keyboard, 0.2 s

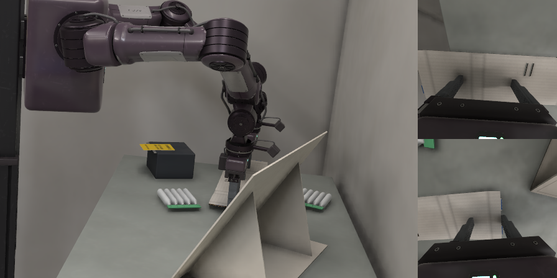R 123 591 1662, 1 100 4, -15 4 -99, 62. L 168 602 1958, 0 100 0, -17 0 -98, 110. Base. Camera 617, 3 26 97, 99 -10 0

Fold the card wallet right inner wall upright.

R> d1 r15 w3 x2
